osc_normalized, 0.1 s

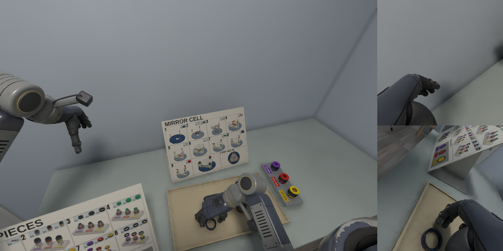R 347 -166 39, 0 1 -100, 13 99 1, 50, tips 15 15 124, 24 79 125, 6 80 125, -10 40 66, -21 39 60. L 568 211 364, 0 0 -100, -100 0 0, 96, tips 15 12 123, 21 -106 124, 4 -106 125, -13 -107 122, -28 -104 102. Base. Camera 117 -20 716, 76 -19 -63, -24 -97 0

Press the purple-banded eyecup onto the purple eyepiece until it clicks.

[0.002, 0.002, -0.027, 0.000, 0.000, 0.000, -0.04, 0.000, 0.000, 0.000, 0.000, 0.000, 0.000, 0.000, 0.000, 0.000, 0.000, 0.000, 0.000, 0.000, 0.000, 0.000, 0.000, 0.000, 0.000, 0.000, 0.000, 0.000, -1.00, 0.000, 0.000, 0.000, 0.000, 0.000, 0.000, 0.000, 0.000, 0.000, 0.000, 0.000, 0.000, 0.000, 0.000, 0.000, 0.000, 0.000, 0.000]
